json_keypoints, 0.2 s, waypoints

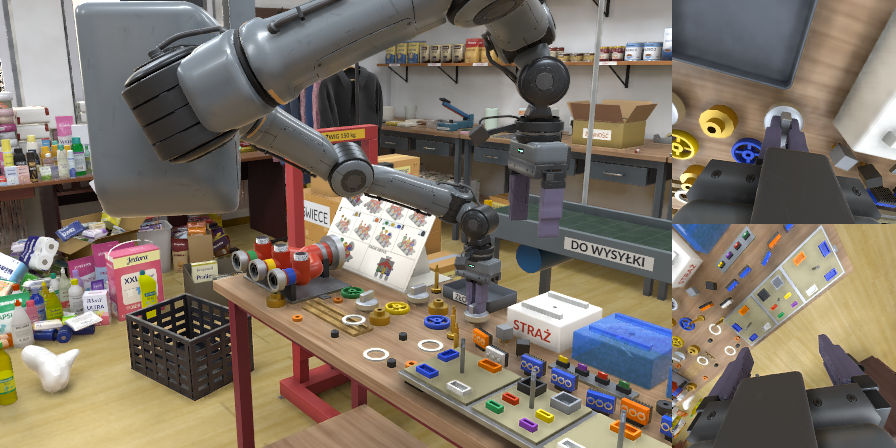R 529 -78 365, 0 0 -100, 0 -100 0, 94. L 617 368 38, 0 0 -100, 55 -84 0, 13. Base. Camera 111 -949 606, 13 96 -25, 99 -13 -2
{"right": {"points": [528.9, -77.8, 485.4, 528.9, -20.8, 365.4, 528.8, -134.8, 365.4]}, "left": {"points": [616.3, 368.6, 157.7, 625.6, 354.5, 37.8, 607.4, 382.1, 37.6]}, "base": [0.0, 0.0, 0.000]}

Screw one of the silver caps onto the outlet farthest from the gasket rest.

{"left": {"points": [616.2, 368.7, 160.7, 622.1, 359.8, 40.8, 610.9, 376.8, 40.7]}}
